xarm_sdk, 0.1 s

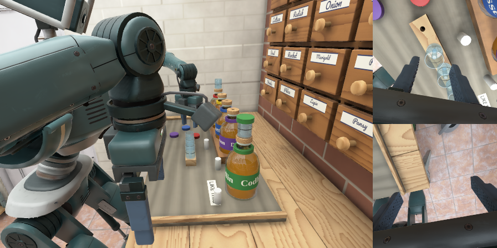R 310 -318 234, 0 0 -100, 0 -100 0, 110. L 369 218 133, 0 0 -100, 77 -64 0, 49. Base. Camera 371 -546 443, -2 93 -38, 100 0 -5
right.set_servo_cartesian([310.0, -318.0, 233.7, -180.0, 0.0, 0.0])
right.set_gripper_position(850)
left.set_servo_cartesian([369.4, 218.5, 133.2, -179.9, -0.1, 49.9])
left.set_gripper_position(381)
base.move(0.0, 0.0, 0.0)

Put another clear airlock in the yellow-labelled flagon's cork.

right.set_servo_cartesian([309.8, -318.1, 233.5, -180.0, 0.0, 0.0])
left.set_servo_cartesian([367.4, 214.9, 130.4, -180.4, 0.1, 50.5])
base.move(-0.1, 0.0, 0.0)
